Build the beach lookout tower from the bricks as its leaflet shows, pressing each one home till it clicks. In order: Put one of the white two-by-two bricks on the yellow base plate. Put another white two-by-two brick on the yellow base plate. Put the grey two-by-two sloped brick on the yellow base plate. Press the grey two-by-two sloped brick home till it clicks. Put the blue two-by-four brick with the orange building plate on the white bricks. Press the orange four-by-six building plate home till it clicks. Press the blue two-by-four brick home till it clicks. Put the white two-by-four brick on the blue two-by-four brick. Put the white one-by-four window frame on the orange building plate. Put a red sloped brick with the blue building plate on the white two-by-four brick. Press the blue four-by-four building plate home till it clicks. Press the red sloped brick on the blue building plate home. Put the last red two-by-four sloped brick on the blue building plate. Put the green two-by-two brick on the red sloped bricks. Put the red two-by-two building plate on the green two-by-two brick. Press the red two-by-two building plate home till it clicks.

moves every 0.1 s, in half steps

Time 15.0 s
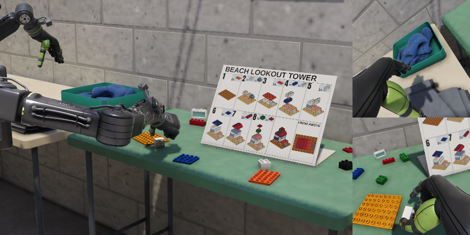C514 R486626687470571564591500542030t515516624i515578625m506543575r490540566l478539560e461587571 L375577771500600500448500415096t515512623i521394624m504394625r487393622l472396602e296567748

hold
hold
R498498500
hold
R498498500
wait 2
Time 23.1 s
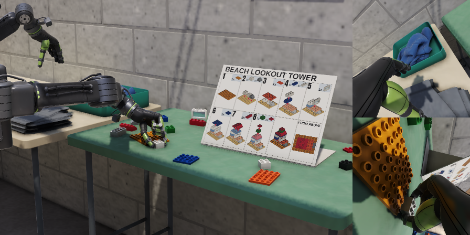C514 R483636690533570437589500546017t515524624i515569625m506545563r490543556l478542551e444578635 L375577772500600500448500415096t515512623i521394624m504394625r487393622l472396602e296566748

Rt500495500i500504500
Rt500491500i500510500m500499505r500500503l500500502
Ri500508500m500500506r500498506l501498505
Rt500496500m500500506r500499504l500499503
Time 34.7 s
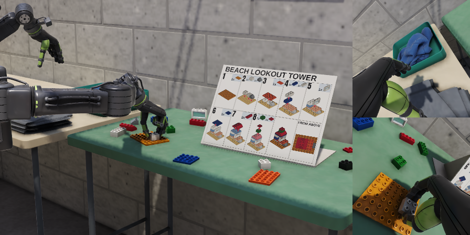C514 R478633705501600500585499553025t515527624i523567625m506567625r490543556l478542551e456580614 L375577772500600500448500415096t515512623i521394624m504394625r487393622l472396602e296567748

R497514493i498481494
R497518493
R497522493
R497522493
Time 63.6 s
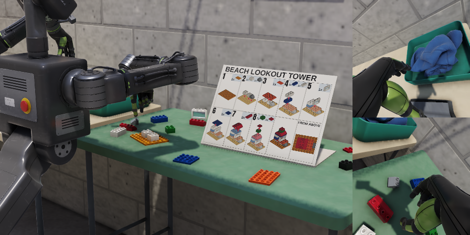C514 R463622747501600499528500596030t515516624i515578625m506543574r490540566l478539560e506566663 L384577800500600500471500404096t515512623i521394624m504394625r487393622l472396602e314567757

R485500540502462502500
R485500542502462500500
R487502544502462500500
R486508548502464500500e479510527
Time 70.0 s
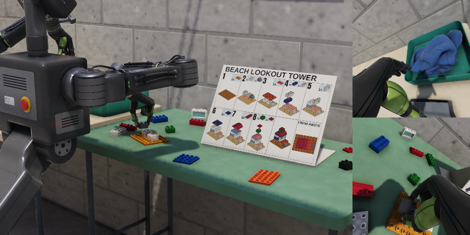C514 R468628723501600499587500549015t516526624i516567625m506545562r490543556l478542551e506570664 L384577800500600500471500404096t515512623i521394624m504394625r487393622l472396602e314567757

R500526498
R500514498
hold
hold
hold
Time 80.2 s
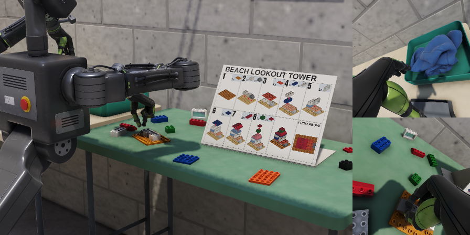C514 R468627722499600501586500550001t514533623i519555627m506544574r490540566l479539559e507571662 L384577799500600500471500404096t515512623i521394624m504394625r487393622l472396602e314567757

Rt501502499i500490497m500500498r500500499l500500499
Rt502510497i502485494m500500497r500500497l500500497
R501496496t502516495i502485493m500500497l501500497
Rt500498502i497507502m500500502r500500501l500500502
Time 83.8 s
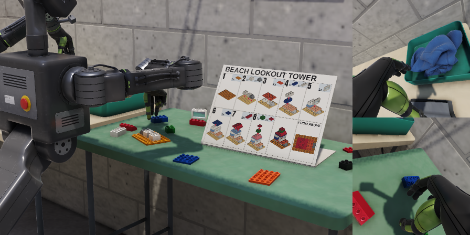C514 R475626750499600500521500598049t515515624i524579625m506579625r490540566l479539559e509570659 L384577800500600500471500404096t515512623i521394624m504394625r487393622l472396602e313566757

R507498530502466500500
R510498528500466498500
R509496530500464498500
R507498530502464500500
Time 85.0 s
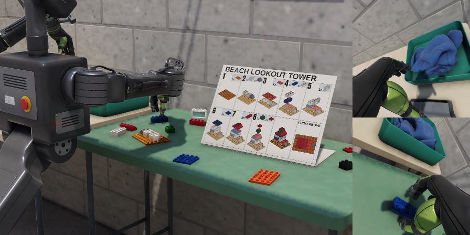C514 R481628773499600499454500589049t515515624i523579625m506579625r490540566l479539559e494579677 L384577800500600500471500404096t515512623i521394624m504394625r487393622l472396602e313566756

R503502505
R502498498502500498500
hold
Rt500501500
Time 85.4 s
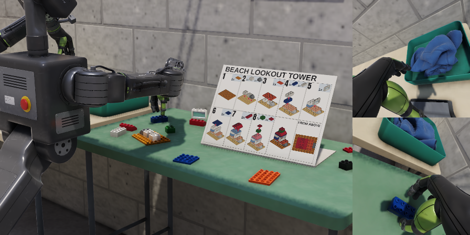C514 R482629774500600500454500589049t515515624i523579625m506579625r490540566l479539559e493579678 L384577799500600500471500404096t515512623i521394624m504394625r487393622l472396602e313566756

R502510500t500506500i500498500m500498500r500500499
R502524502502498500500t500503500i500497500m500497500
R500530500t500507499i500496500m500497500l500500499
R500526498t500499500i500499500m500499500l499500500
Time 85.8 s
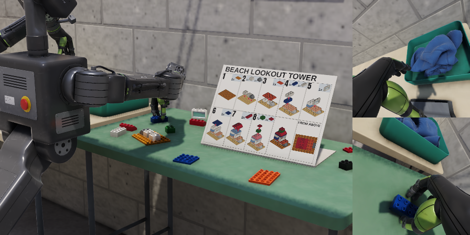C514 R482634774500600501453499588040t515520624i523576625m506576625r490540566l479539559e492582679 L384577800500600500471500404096t515512623i521394624m504394625r487393622l472396602e313566756

R500514498
R500502498500500498500r500500501l500500501
hold
Rt500505500i500495500m500496500
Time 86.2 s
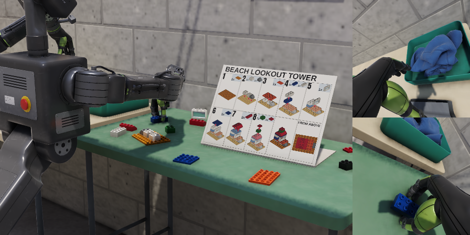C514 R482635775500600501453500588043t515518625i524576625m506576625r490540566l479539560e492583679 L384577800500600500471500404096t515512623i521394624m504394625r487393622l472396602e313566756

hold
Rt500505500i500495500m500496500
Rt500504500i500495500m500496500
Rt500504500i500495500m500496500
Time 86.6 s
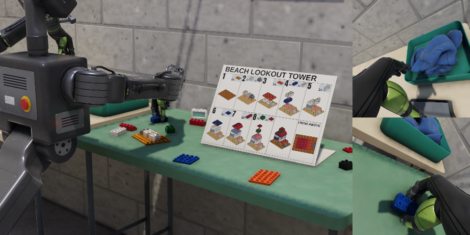C514 R482635775500600501453500588031t515524625i524569625m506570625r490540566l479539560e492583679 L384577800500600500471500404096t515512623i521394624m504394625r487393622l472396602e313566756

Rt500504500i500495500m500496500
Rt500500499i500501500m500496500
Rt500505499i500498500m500499500r500500499
Rt501512497i499495498m500497498r500500498l500500498
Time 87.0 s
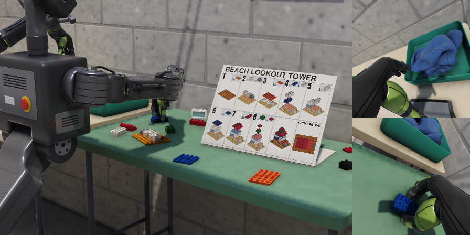C514 R482635775500600501453500588029t515524624i524568626m506568625r490540566l479539560e492583679 L384577800500600500471500404096t515512623i521394624m504394625r487393622l472396602e313566756

Rt501519495i499491497m500494497r500500497l501500497
Rt501519495i499491497m500492497r500500497
Rr500500497l501500497
Rt502518495i499491498r500500497
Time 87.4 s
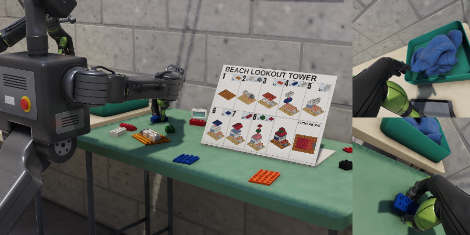C514 R482635774500600501453500588027t515526624i524567625m506568625r490540562l479539556e492583679 L384577800500600500471500404096t515512623i521394624m504394625r487393622l472396602e313566756

Rr500500497l500500498
Rr500500497l500500498
R499494496
R502484490r500501497l500501498e509486495
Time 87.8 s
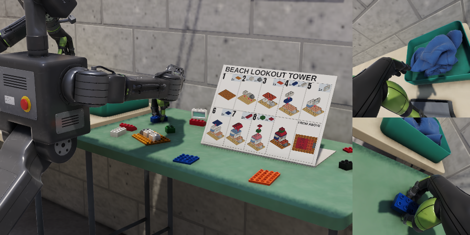C514 R482635774500600501453500588027t515526624i524568625m506568625r490540559l479539554e492583679 L384577800500600500471500404096t515512623i521394624m504394625r487393622l472396602e313566756

R505472481
R509468455500504500500
R514470425500508500500r499501499l500501499
R517472408500512502500
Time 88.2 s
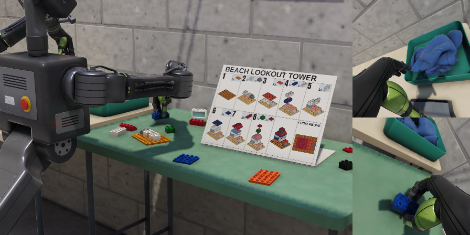C514 R484629763501600501457499590027t515526624i524568625m506568625r490541557l478541552e502579669 L384577800500600500471500404096t515512623i521394624m504394625r487393622l472396602e313566757

R518476400500518502500
R519480398500522500500r500502499l500501499e557472400
R517480395500524500500
R517482397498524502500
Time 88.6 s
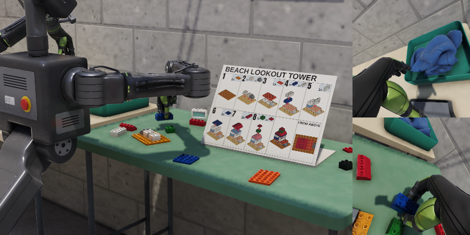C514 R488624741501600501473499596027t515526624i524568625m506568625r490543556l478542551e514574647 L384577799500600500471500404096t515512623i521394624m504394625r487393622l472396602e313566756

R519482398498522502500
R519482398498522502500
R519482398500524502500
R519482398500524500500
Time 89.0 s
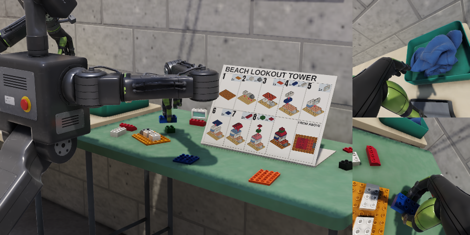C514 R492621719500600501490499600027t515526624i524568625m506568625r490543556l478542551e519571625 L384577799500600500471500404096t515512623i521394624m504394625r487393622l472396602e313566756

R518482400498520500500e500490399
R519484406498516500500e493488406 Le504504503
R518486414498510500500
R513490435
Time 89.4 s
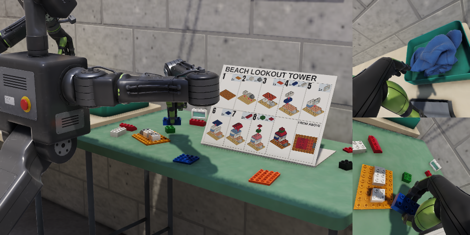C514 R496618700501600501501499600027t515526624i524568625m506568625r490543556l478542551e518570604 L384577799500600500471500404096t515512623i521394624m504394625r487393622l472396602e314567757

R507492457498502502500
R504496478
R501496494500500500500
hold
hold
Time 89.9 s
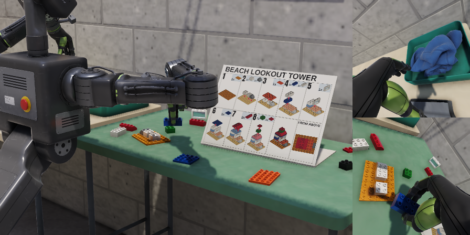C514 R497617696500600501501499600027t515526624i524568625m506568625r490543556l478542551e516570598 L384577799500600500471500404096t515512623i521394624m504394625r487393622l472396602e314567757

hold
hold
B500500497
B500500487
B500500472
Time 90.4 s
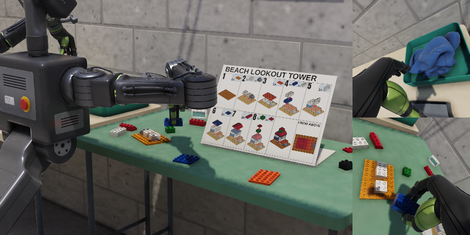C514 R498617694500600500504500600027t515526624i524568625m506568625r490543556l478542551e516570596 L388577800500600500469500405096t515512623i521394624m504394625r487393622l472396602e315567758

B500500457
Rt503517495 B500500445
B500500436
B500500431
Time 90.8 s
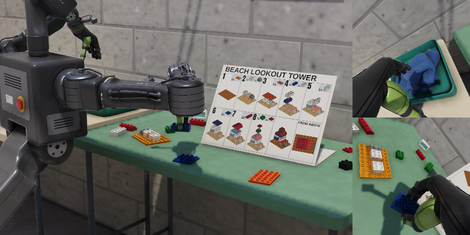C514 R504617675500600500521500598027t516526624i524568625m506568625r490543556l478542551e506570578 L414577798500600500453500412096t515512623i521394624m504394625r487393622l472396602e333567768

B500500427
B500500427
B500500431
B500500439
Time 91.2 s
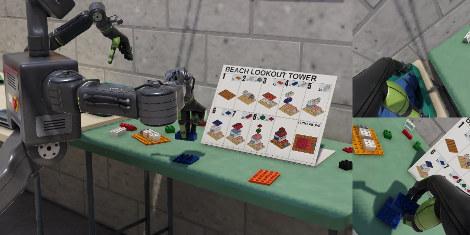C514 R508617650500600500541500591027t516526624i524568625m506568625r490543556l478542551e489570555 L446577789500600500435500424096t515512623i521394624m504394625r487393622l472396602e361567778

B500500449
B500500462
B500500475
hold
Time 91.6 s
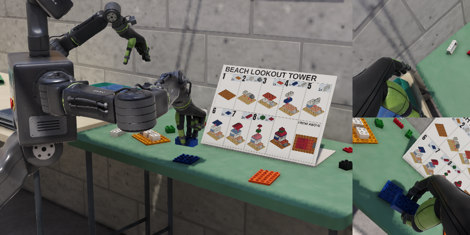C514 R508617638500600500550499586027t516526624i524568625m506568625r490543556l478542551e477570543 L460577783500600500428500431096t515512623i521394624m504394625r487393622l472396602e377567781

hold
hold
hold
hold
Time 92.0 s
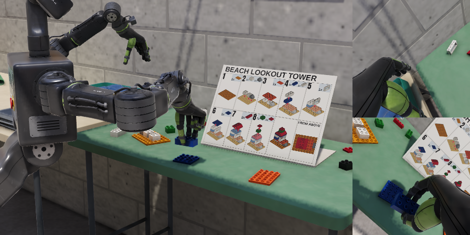C514 R508617639500600500550500587027t516526624i524568625m506568625r490543556l478542551e476570543 L460577783500600500428500431096t515512623i521394624m504394625r487393622l472396602e377567781

R512500490t501517495
R528504480
R550506468
R566510454
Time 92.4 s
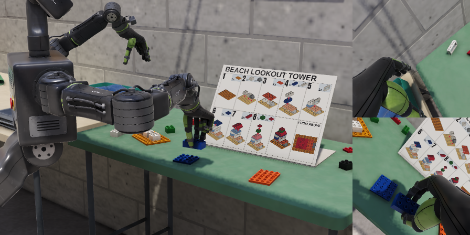C514 R515618634500600500550500587027t516526624i524568625m506568625r490543556l478542551e475570542 L460577783500600500428500431096t515512623i521394624m504394625r487393622l472396602e377567781

R580512446
R584512443
R586512443
R586514443500502498500
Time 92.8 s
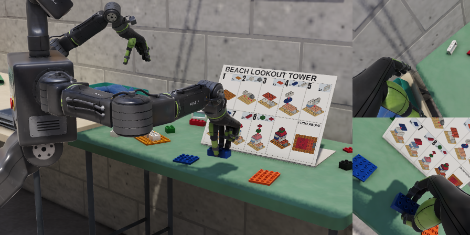C514 R534622621500600500550500586027t516526624i524568625m506568625r490543556l478542551e475572541 L460577783500600500428500431096t515512623i521394624m504394625r487393622l472396602e377567781

R586514443
R587514441e519502517
R584516445
R577516450
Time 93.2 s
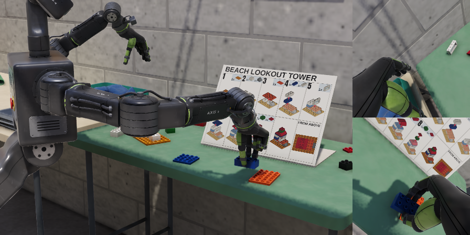C514 R553625609500600501551499586026t516526624i524568625m506568625r490543556l478542551e479573545 L460577783500600500428500431096t515512623i521394624m504394625r487393622l472396602e377567781

R559522461
R539520472500500498500
R519512485
hold
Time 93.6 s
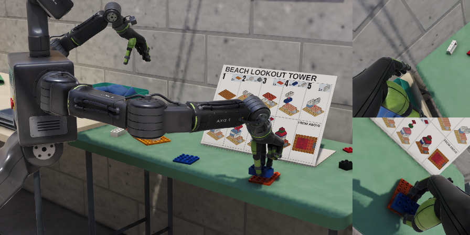C514 R560629604500600501550499586026t516526624i524568625m506568625r490543556l478542551e482576550 L460577783500600500428500431096t515512623i521394624m504394625r487393622l472396602e377567781

Rt500517496m500492497
hold
hold
hold
hold
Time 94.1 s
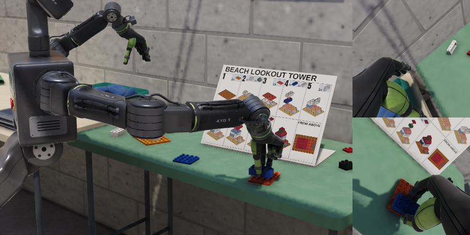C514 R560629604501600501551499586027t515526624i524567625m507568625r490543556l478542551e482576550 L460577783500600500428500431096t515512623i521394624m504394625r487393622l472396602e377567781

R498496502
hold
hold
hold
R498510502
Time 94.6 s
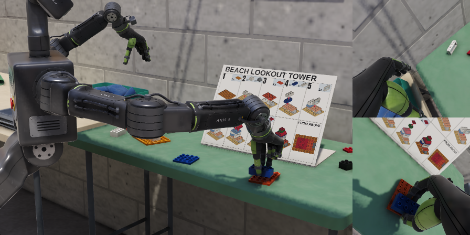C514 R560629605501600501551499586027t515526624i524567625m507568625r490543556l478542551e482576550 L460577783500600500428500431096t515512623i521394624m504394625r487393622l472396602e377567781

R495520505
R495514503498500502500t502517495
R498502502
hold
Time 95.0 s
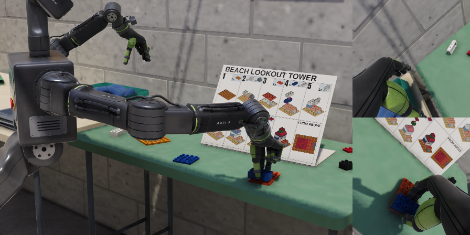C514 R560632605500600500551500586027t515526624i524567625m507568625r490543556l478542551e483577550 L460577783500600500428500431096t515512623i521394624m504394625r487393622l472396602e377567781

hold
hold
R500500500
R500502498
hold
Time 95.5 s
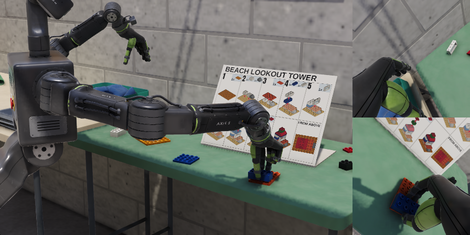C514 R560633605500600500551500586027t515526624i524567625m507568625r490543556l478542551e483577551 L460577783500600500428500431096t515512623i521394624m504394625r487393622l472396602e377567781

R500500498
R502500498
R502500500
R499500504
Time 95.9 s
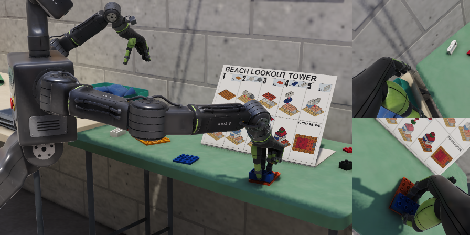C514 R560633605500600500551500586027t515526624i524567625m507568624r490543556l478542551e483577551 L460577783500600500428500431096t515512623i521394624m504394625r487393622l472396602e377567781

R497500504
R494500501
R494502497
Rt503517495m499492497
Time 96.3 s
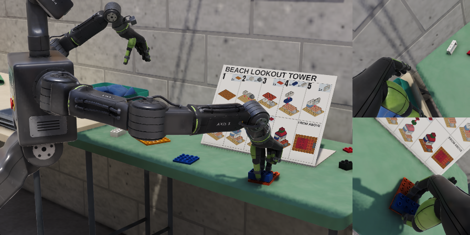C514 R560633606500600500551500586026t515526624i524567625m507568624r490543556l478542551e483577551 L460577783500600500428500431096t515512623i521394624m504394625r487393622l472396602e377567781

R499502496
hold
hold
R498496498
